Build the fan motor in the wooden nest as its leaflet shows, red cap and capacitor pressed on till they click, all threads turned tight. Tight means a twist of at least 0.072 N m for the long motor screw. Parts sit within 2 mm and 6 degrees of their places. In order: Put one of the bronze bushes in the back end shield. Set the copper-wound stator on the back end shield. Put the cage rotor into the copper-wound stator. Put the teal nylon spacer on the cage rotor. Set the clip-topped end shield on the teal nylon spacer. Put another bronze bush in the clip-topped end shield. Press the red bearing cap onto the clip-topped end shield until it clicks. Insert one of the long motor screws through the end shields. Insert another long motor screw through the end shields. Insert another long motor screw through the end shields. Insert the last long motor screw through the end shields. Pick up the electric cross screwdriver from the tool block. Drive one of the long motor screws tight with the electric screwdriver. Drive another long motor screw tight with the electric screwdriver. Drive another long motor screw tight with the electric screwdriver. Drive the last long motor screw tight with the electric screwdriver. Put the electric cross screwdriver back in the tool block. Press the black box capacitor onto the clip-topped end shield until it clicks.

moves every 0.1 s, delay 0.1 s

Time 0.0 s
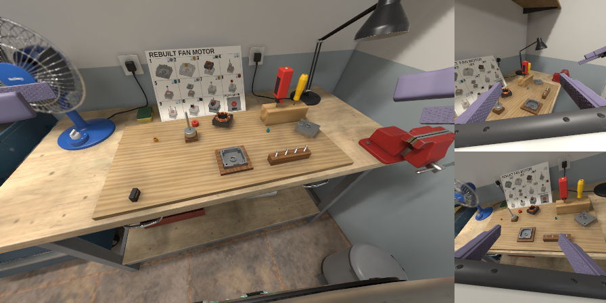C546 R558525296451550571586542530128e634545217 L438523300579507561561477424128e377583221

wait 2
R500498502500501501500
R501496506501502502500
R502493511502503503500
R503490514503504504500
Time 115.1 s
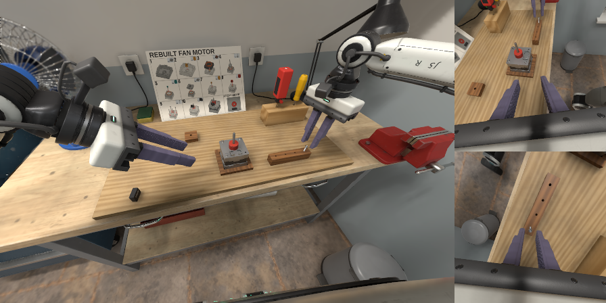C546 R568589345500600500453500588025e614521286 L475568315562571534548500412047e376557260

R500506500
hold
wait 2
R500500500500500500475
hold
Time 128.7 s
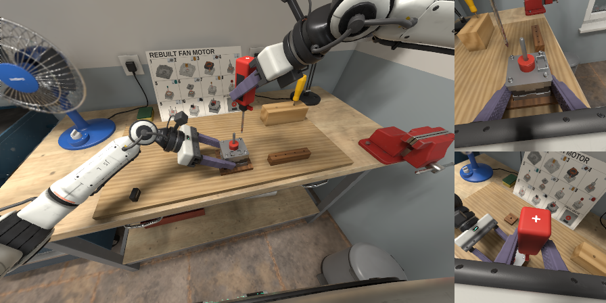C546 R507550353451569554573499568042e608510287 L501597340582554519523500403082e399579271

hold
hold
hold
R500501501
R500504501
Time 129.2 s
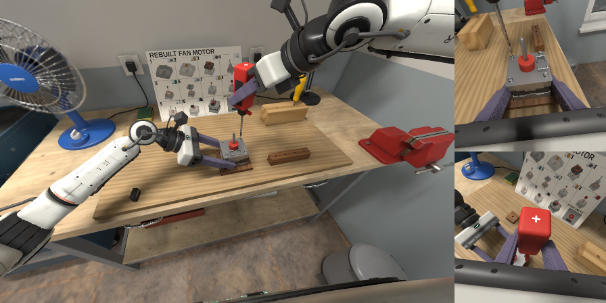C546 R506552353450569553573500569042e608511287 L501597340582555519523500403082e399579271

R500505500
R500503500
R501502500
R501502500
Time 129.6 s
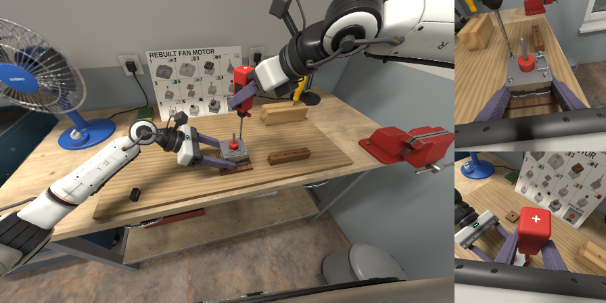C546 R506554353450569553573500569042e608512288 L501597340582555519523500403082e399579271

R501502500
hold
hold
R500503500
R500506500
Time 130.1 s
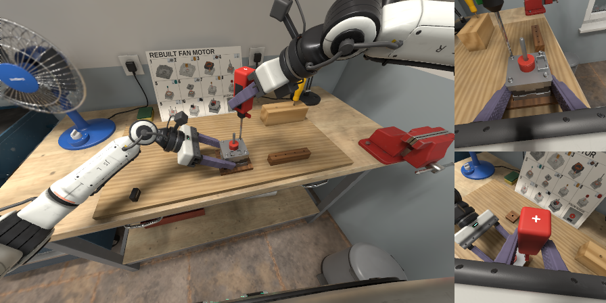C546 R506554353450568553573500569042e609513288 L501597340582555519523500403082e399579271

R500507500
hold
hold
hold
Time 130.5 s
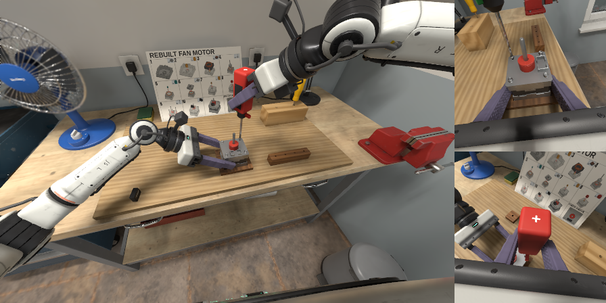C546 R506554353450568553573500569042e609513288 L501597340582555519523500403082e399579271

hold
hold
hold
R500507500
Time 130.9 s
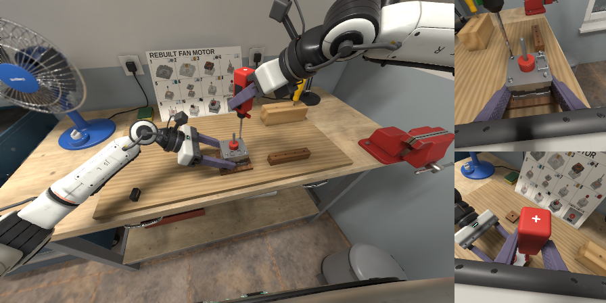C546 R506554353450568553573500569042e609513288 L501597340582555519523500403082e399579271

hold
hold
hold
hold
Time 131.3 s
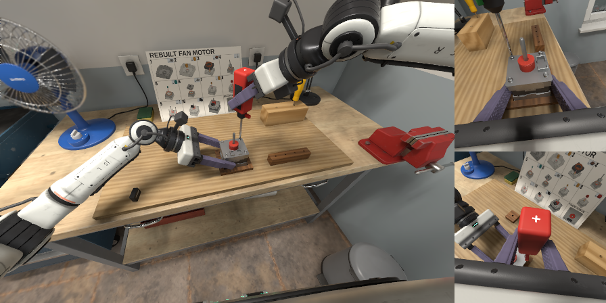C546 R506554353450568553573500569042e609513288 L501597340582555519523500403082e399579271

R501507500
hold
R500507500
hold
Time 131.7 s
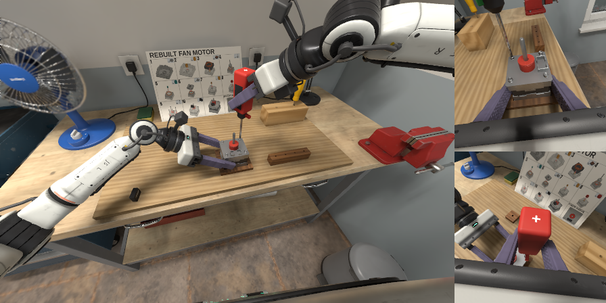C546 R506555353450568553573500569042e609513288 L501597340582555519523500403082e399579271

R500507501
hold
hold
R500507500
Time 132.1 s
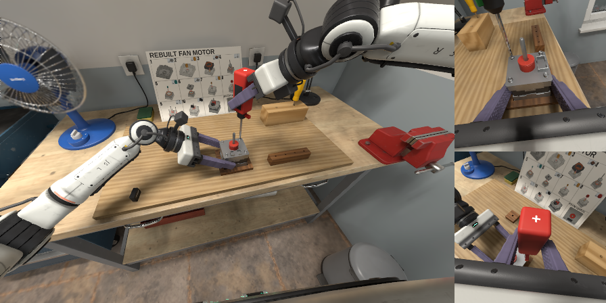C546 R506555353450568553573500569042e609513288 L501597340582555519523500403082e399579271

hold
R500507500
hold
hold
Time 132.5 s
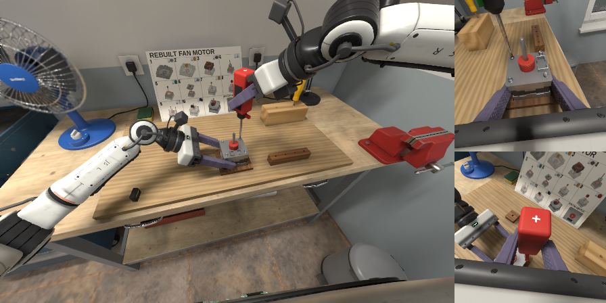C546 R506555353450568553573500569042e609513288 L501597340582555519523500403082e399579271

hold
hold
R500507500
hold
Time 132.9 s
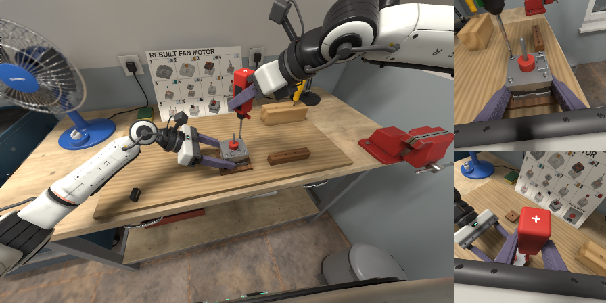C546 R506555353450568553573500569042e609513288 L501597340582555519523500403082e399579271

R500508500
hold
hold
hold
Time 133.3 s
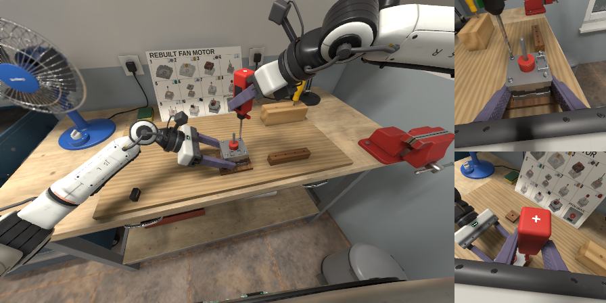C546 R506555353450568553573500569042e609513288 L501597340582555519523500403082e399579271

hold
hold
hold
hold
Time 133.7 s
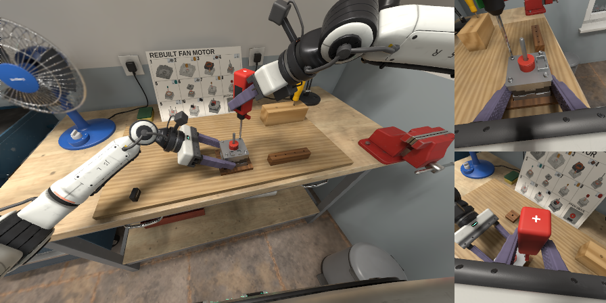C546 R506555353450568553573499569042e609513288 L501597340582554519523500403082e399579271

hold
R501507501
hold
hold
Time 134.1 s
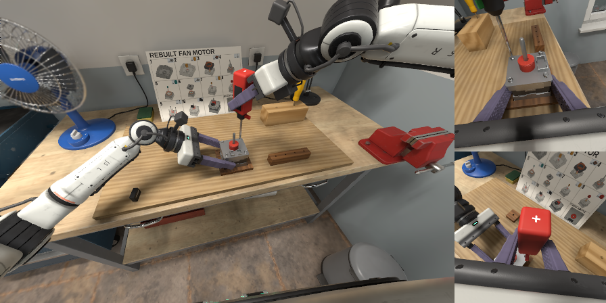C546 R506555353449569552571499570042e609513288 L501597340582554519523500403082e399579271

hold
hold
hold
R501503500500500500500
